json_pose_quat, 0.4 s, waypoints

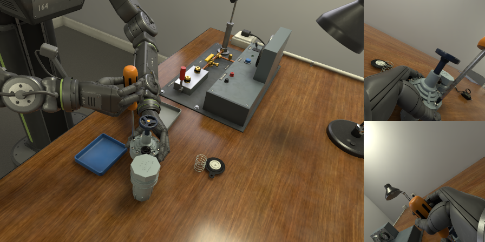R 568 -207 247, 20 97 -10, 98 -20 5, 8, tips 14 25 104, 20 47 104, 4 45 104, -9 35 48, -18 34 43. L 601 -223 70, 8 -95 -31, -100 -8 0, 72, tips 13 1 105, 18 -88 105, 3 -78 106, -11 -77 103, -23 -77 90. Camera 840 -581 566, -29 69 -67, 87 49 12
{"right": {"position": [0.568, -0.207, 0.247], "rotation": [0.410, -0.563, -0.481, -0.533], "gripper": 0.008, "thumb": [0.014, 0.025, 0.104], "index": [0.020, 0.047, 0.104], "middle": [0.004, 0.045, 0.104], "ring": [-0.009, 0.035, 0.048], "little": [-0.018, 0.034, 0.043]}, "left": {"position": [0.601, -0.223, 0.070], "rotation": [0.396, 0.594, -0.549, 0.433], "gripper": 0.072, "thumb": [0.013, 0.001, 0.105], "index": [0.018, -0.088, 0.105], "middle": [0.003, -0.078, 0.106], "ring": [-0.011, -0.077, 0.103], "little": [-0.023, -0.077, 0.090]}}

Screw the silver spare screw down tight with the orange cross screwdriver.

{"right": {"position": [0.567, -0.205, 0.244], "rotation": [0.371, -0.600, -0.437, -0.558], "gripper": 0.000, "thumb": [0.014, 0.045, 0.097], "index": [0.018, 0.038, 0.101], "middle": [0.004, 0.035, 0.099], "little": [-0.018, 0.035, 0.043]}, "left": {"position": [0.601, -0.223, 0.069], "rotation": [0.397, 0.596, -0.548, 0.432], "gripper": 0.057, "thumb": [0.013, -0.019, 0.105], "index": [0.016, -0.078, 0.107], "middle": [0.003, -0.065, 0.104], "ring": [-0.010, -0.076, 0.103]}}
